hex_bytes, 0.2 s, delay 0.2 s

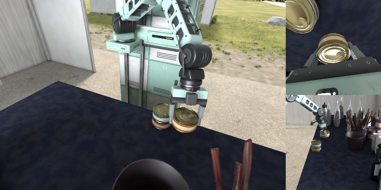R 162 374 382, -2 96 -28, 100 0 -7, 86. Camera 491, 2 57 82, 100 -4 0

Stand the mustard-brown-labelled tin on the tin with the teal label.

9776F67A4800800800507
